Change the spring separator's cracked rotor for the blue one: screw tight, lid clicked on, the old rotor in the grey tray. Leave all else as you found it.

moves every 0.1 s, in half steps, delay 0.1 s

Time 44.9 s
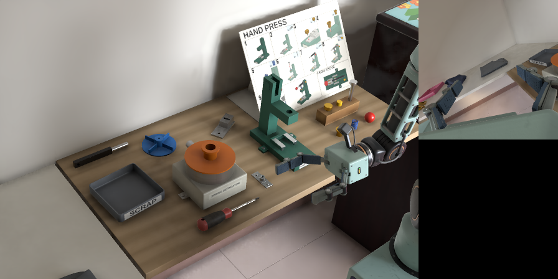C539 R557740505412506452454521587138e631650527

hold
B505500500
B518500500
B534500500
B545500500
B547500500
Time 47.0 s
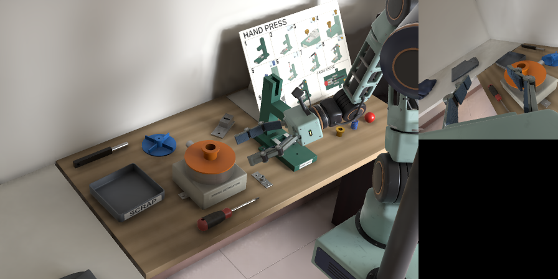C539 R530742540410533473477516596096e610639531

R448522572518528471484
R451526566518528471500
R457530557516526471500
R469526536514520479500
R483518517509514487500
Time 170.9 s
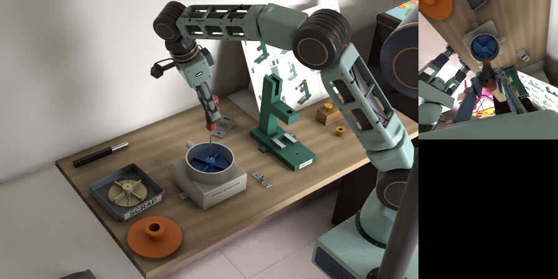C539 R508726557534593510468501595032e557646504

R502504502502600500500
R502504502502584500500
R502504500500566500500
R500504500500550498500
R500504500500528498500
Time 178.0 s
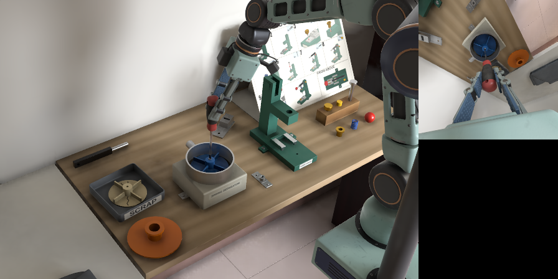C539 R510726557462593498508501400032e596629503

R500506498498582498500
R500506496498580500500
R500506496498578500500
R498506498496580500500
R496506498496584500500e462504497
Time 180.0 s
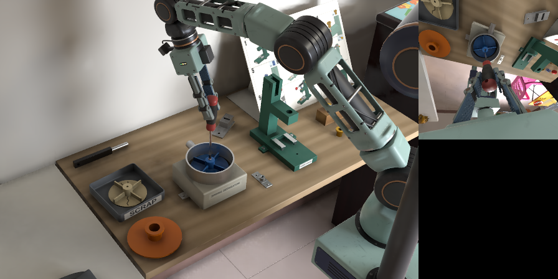C539 R508726558532593485540501592032e552653513

R498504502500528498500
R500504500
hold
R500504500500502500500
hold
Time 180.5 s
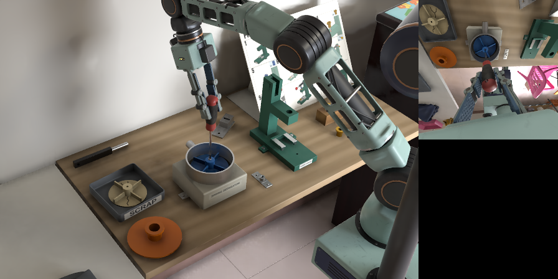C539 R508726558528593478560501580032e552654514

hold
R500498500
R498490500500498500500
R498486498500484500500
R498490496500464500500
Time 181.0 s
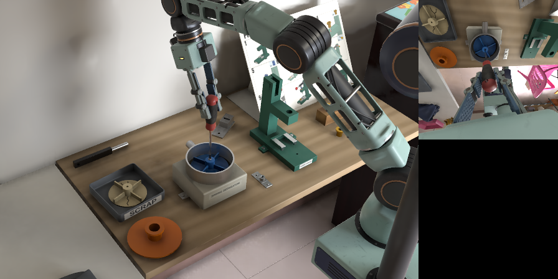C539 R507725558529593478560501580032e552654515

R498496496500440500500
R498500496500422498500
R500500494500408498500
R500500494500398500500
R502498494500390500500
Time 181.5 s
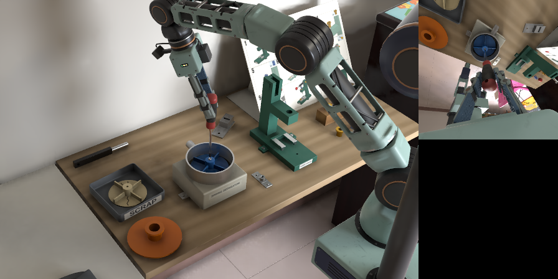C539 R507725557537593497506501600032e553650508

R503498492500390500500
R504500494500390500500
R506500496500390500500
R506498496498390500500
R506498498498392498500
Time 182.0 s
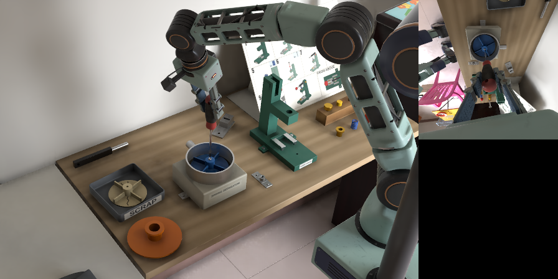C539 R508725556520593531416500555032e571636497

R508500501500390498500
R506500500500392500500
R506498502498400500500
R504498504500412498500
R504500504500420498500
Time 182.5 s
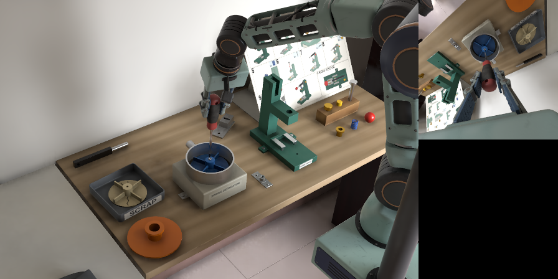C539 R510725556485593533409500458032e593628494

R504500504500422498500
R504498504500422498500
R502500506500420498500
R500502506502418498500
R500502506502416500500
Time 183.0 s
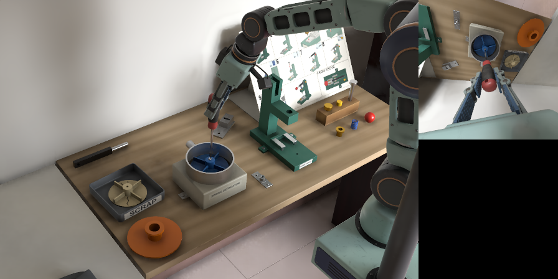C539 R511725557467593514462500408032e598627496

R500500506500406500500
R500500506500396498500
R496500506500390498500
R496500504500390500500
R496500504500390500500
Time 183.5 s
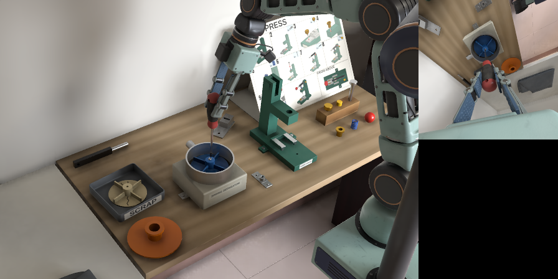C539 R510724559469593482550500413032e589632510

R494500502500390500500
R492502501500390500500
R492502499500392502500
R494500498500390502500
R494498496500390500500
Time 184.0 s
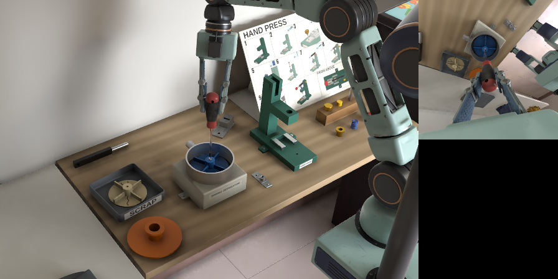C539 R509724559499593463600500498032e575645528

R494500496500400500500
R496500496500414500500
R498500496500432500500
R498500496500450500500e496506504
R500500498500470500500e505506512
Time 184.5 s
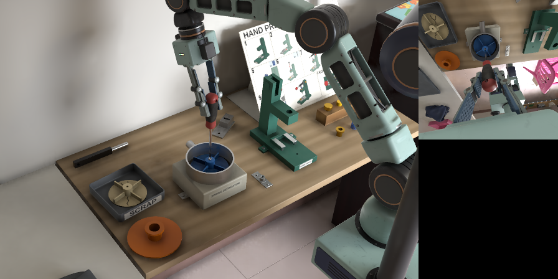C539 R508724558527593476566500575032e564653530

R500502502
R500504500
R500506500
R500506500
R500508500
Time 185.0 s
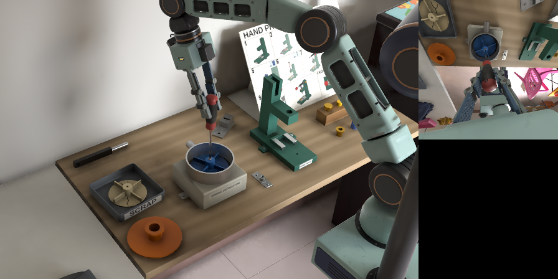C539 R508725558530593479555500583032e564654532

R500506500
hold
hold
R500504502500520502500
R502504502500542502500
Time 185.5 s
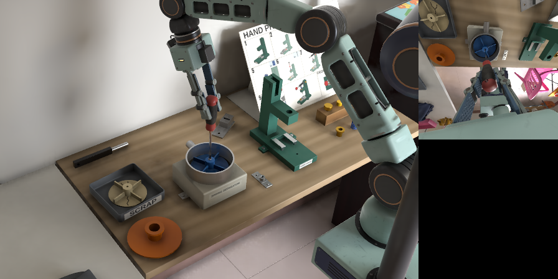C539 R508726558530593479557500582032e564654532

R502504504500562502500
R502504502500580500500
R502504504500596500500
R504504502500604500500
R506506502500610500500
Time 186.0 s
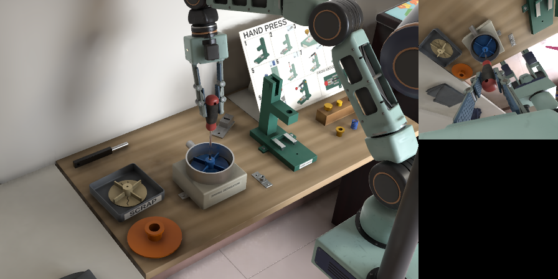C539 R509726559509593464597501525032e571650533

R504506500502610500500
R504506498502608498500
R504506498500610498500
R504506498500608498500
R504506498500610498500
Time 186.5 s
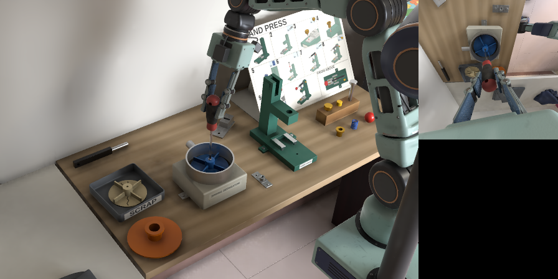C539 R510726559473593474572501430032e587636520

R502506496500610498500
R502506496500608498500
R502506496500598498500
R500506496498588498500
R500506496498584500500
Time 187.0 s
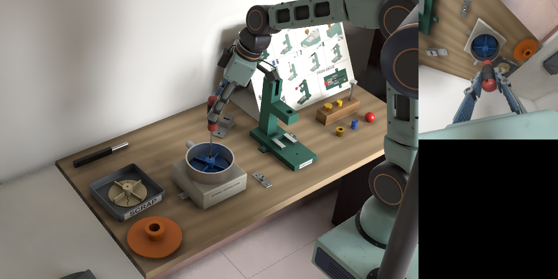C539 R511726557463593507483501401032e597628500

R498506496498580500500
R498506496498576500500
R496506496496580500500
R496506496498582502500e464506495
R496506496498582502500
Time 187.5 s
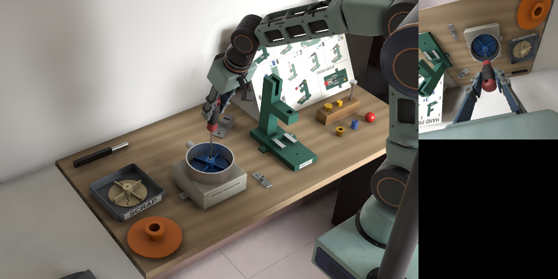C539 R510727556479593530419501441032e597628495

R494506496498580502500
R496506498498576502500
R496506498498562502500
R498506498498544502500
R498506498498524502500
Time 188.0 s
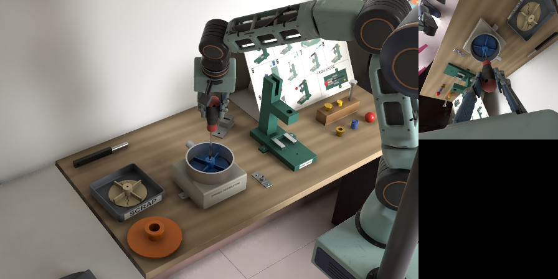C539 R510727556502593537400501503032e584631495

hold
hold
R498506500498518502500
R496506500498536502500
R496506500498550502500
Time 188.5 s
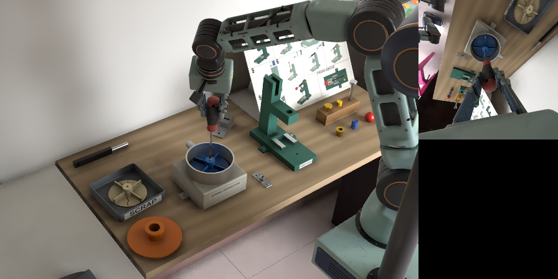C539 R509727556507593536402500517032e581632496

R496506500498558502500
R498506500500554502500
R498506502500546500500
R500506500500528500500
hold
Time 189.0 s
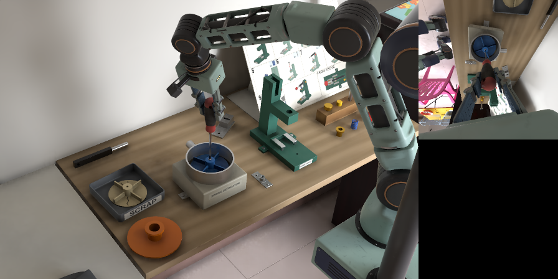C539 R508727556520593530415501553033e571636498

hold
hold
R506486504498508504500
R516466505495508512500
R534450507490512525500
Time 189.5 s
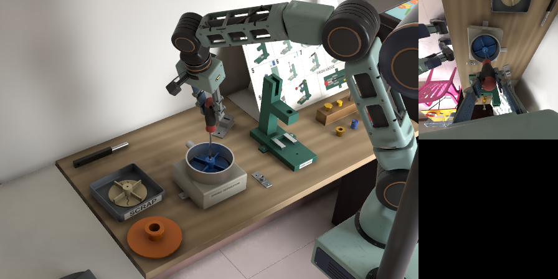C539 R509726556519594529417500555032e571636498

R548438504483514535500
R553440494479514540500
R550494478475512542500
R544538473471512542500
R543552469469512542500
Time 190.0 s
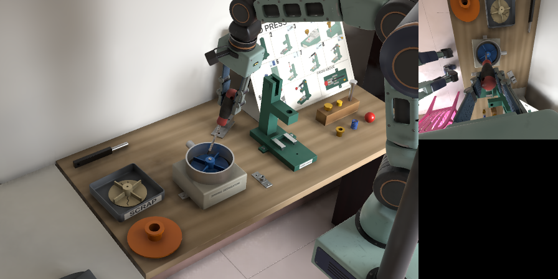C539 R521720554487599510427484566032e594628495

R537566469469512542500
R531576466469512538500
R527582466469510534500
R523586468469508532500
R518592471469508532500
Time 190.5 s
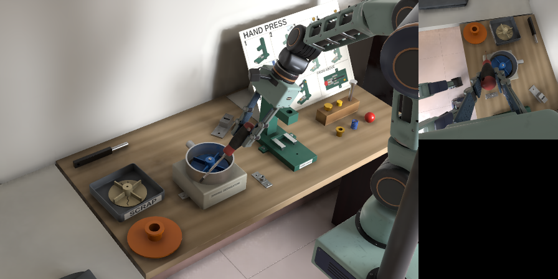C539 R530740545452586485441481579032e602627495

R514592473470506530500
R510592475470506528500e421550616
R506590478472506528500e424572632
R506592480472504528500e435596645
R505592482472502526500
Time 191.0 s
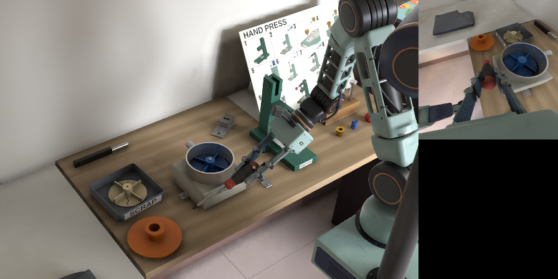C539 R533765539429562467451490587032e584638523

R503586486474502522500
R503574492477502518500
R502556496485500511500
R502542496492500505500
R502520498498500502500
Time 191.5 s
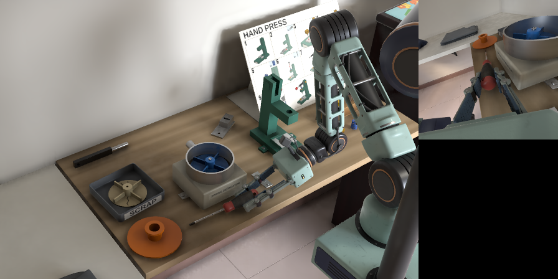C539 R534785537420542457453500588032e577669555

hold
R500502500
hold
R500502500500500498520
hold
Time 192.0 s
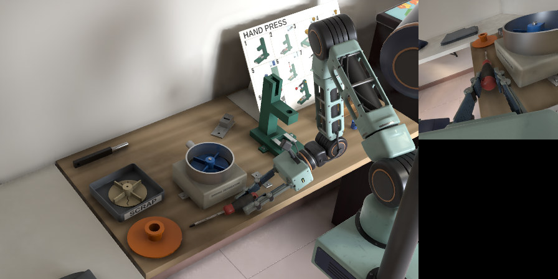C539 R534787537419540457453500588032e577673557

hold
hold
hold
hold
hold
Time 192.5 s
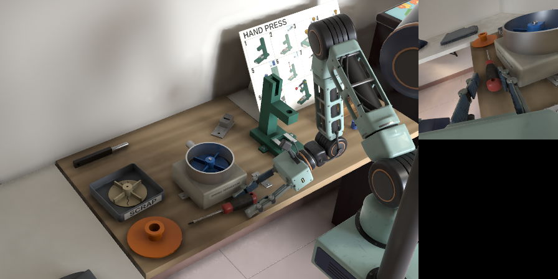C539 R534787537419541457453500588052e577672557

hold
R498496498507502489500
R496490498514504477500
R494488496519504465500
R496490498522502456500
R498494500522500452500
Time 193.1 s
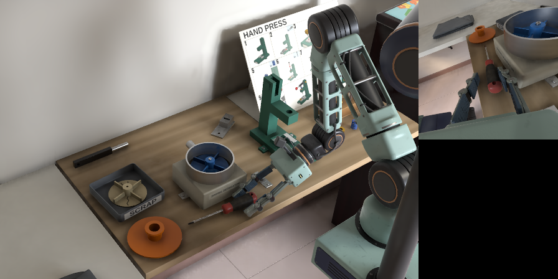C539 R534785536426557463455500589052e574660546

R500496500524500452500
R498498500524500452500
R498498502524500456500
R498498504519500467500
R498500504512500477500
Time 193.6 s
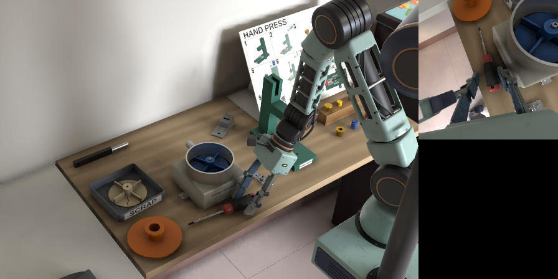C539 R533784536459589479455500589052e571642517

R500500502505500486500
R500500500502500494500
hold
hold
hold
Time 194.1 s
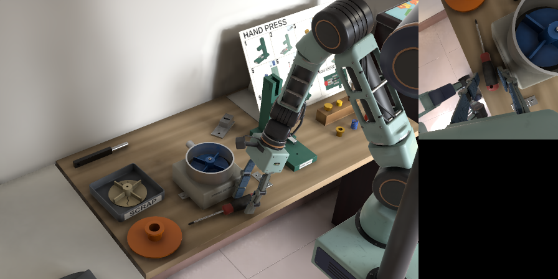C539 R533784536469594484455500589052e569640511

R498506504500498500500
R497512508500496500460
R498510506500498500460
R498502502500500500460
R500498500500500500460
hold
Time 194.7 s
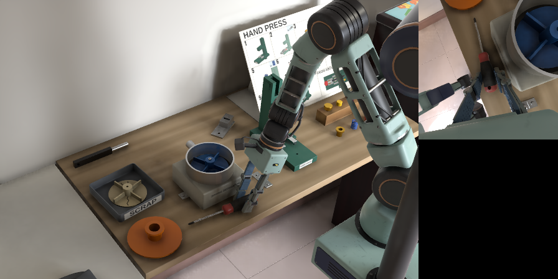C539 R533786537470594484454500589032e568641512

R500500502
hold
R500500500
hold
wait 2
R500482500506490500500
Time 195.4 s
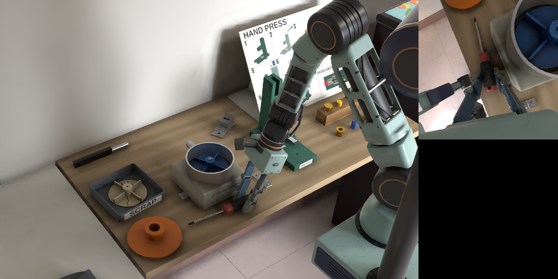C539 R533786537470594484453500589032e568641512

R498464500510476499500
R496458496518454497500
R492460495526434496500
R489462491528422496500
R483462487527418494500
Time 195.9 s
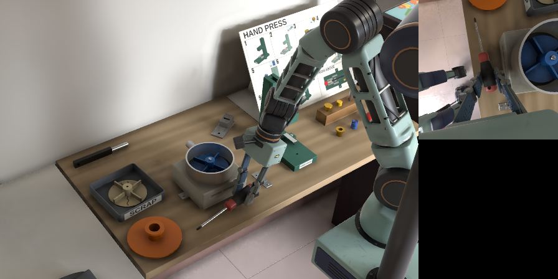C539 R532778537476596488427490568032e573636505

R479466484525418492500e507490458
R475470482523416490500
R474476478519416487500
R472480478517416487500
R472488478515416487500
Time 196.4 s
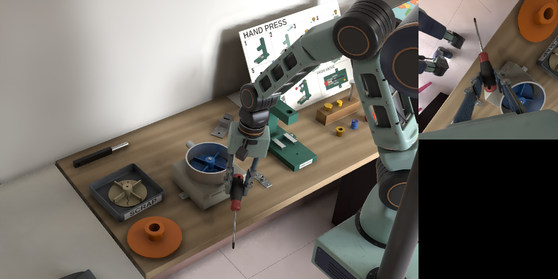C539 R526769532490599497401490492032e575633494

R470492476513416485500
R470500476509416483500
R470506474508414481500
R472514476504416480500
R474518478502416478500
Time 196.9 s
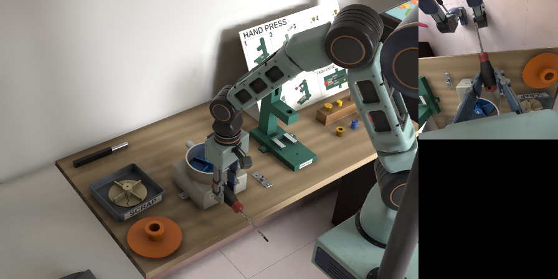C539 R519768525504600506438508422032e570636491

R475526482500416476500
R479534482498418476500e450534494
R483540487496420476500
R487542489494420473500
R492540495492428475500
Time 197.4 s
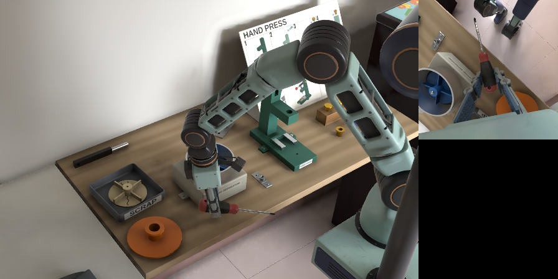C539 R512776520519597515515512402032e556644490

R496538498492438477500
R498532498493460485500
R498528498497478492500
R500516500
R500506500500498500500
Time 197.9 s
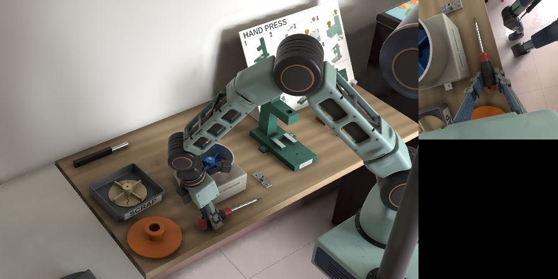C539 R511785519527594520560500420032e547652492

R500500500500500500500
hold
hold
R500500500500500500520
hold
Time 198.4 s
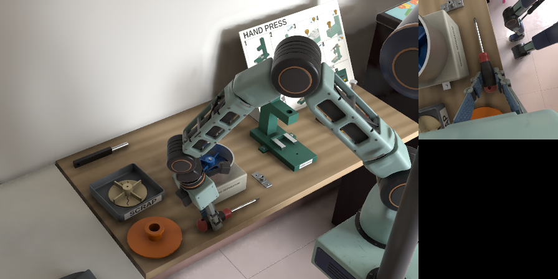C539 R511786519527594521560500420032e547653492

hold
hold
hold
hold
R500480500500504502500
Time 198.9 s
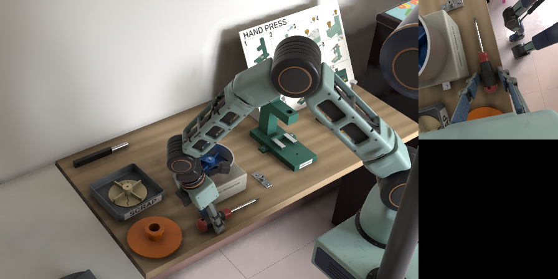C539 R511786519527594521560500420052e547653492

R500460500500510506500
R500450500497528518503
R498452500496550528505
R496450498492564531500
R494448496487572533500
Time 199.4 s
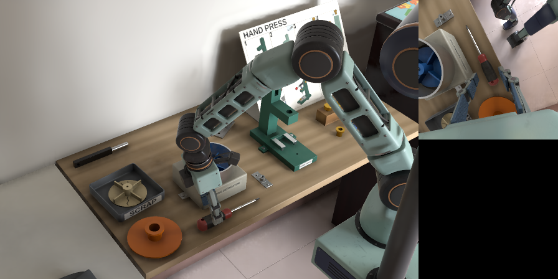C539 R511775519517598512536505407057e556645493

R490446497483578533500
R488448497480580531505
R484454495478580526500
R481460492474578522500
R477468490470578520500
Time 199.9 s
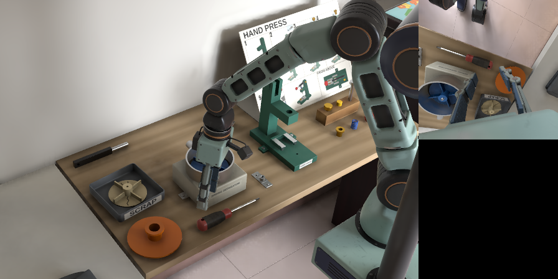C539 R507762517490599492463489408062e574635496

R473476488469580518504
R469486486467578513500
R465496487465578511503e500500502
R463506487463578511500
R463514485461576511500
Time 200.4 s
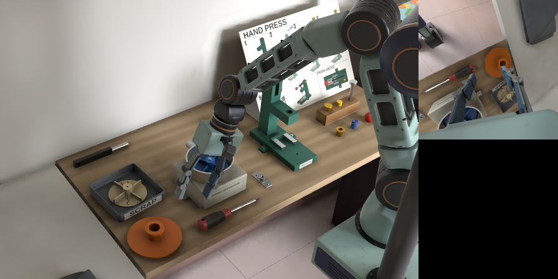C539 R499757514465591479416460465069e579633498

R467520487459574509500
R467526487457574507505
R467528487455570507500
R467530487453570506500
R467534487451570506500
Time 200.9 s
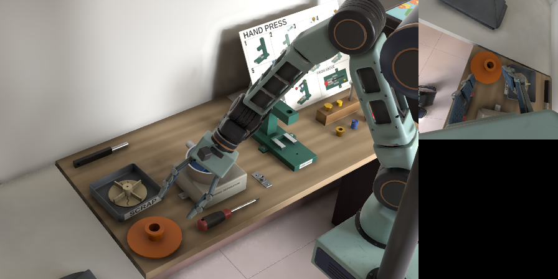C539 R489764511444579477421457543074e574636503

R469534488449568508500e452528518
R473532490447564508500
R475530492447560508500
R480524494455548507500
R488514497467532505500
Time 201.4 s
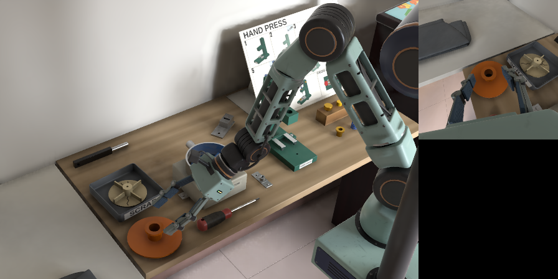C539 R482773508427566481466489593074e562643509

R494506500482518505500
R498504500492508501500
hold
hold
hold
R486516497500498500491
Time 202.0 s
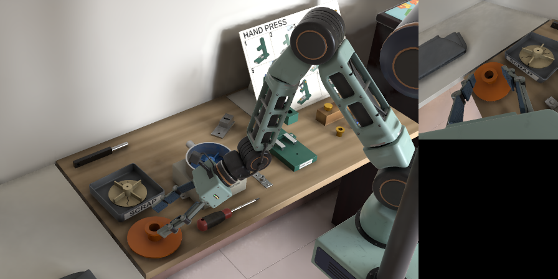C539 R481774508423562482477500597074e559647512

R474532494500500500488
R476540494500500500500
R484532497
R492518499
hold
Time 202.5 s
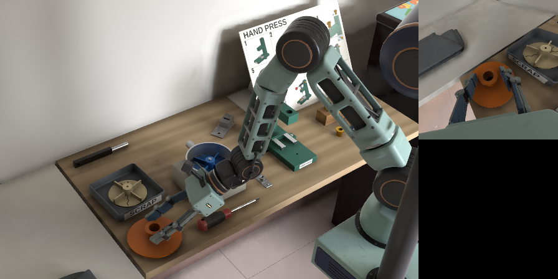C539 R476781507423562481477500597062e552653513

hold
R502500500500500500460
R500500500500500500460
R500500500500500500460
R500500500500500500460
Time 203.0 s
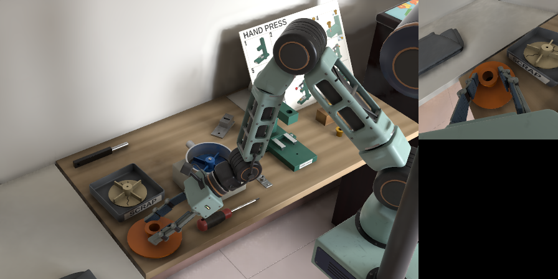C539 R476782507423562482477500597050e551654513

R500500500500500500460
R500500500500500500490
R500500500500500500490
R500500500500500500490
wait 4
R502474504500504500500
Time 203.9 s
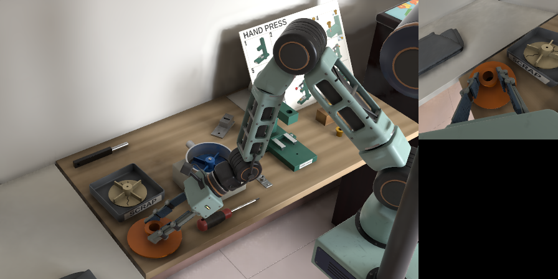C539 R476782507423562481476500597045e551654513

R507446511500506500500
R518426525500508500500
R529418544500510500500
R538422557500510500500
R543432566500510500500
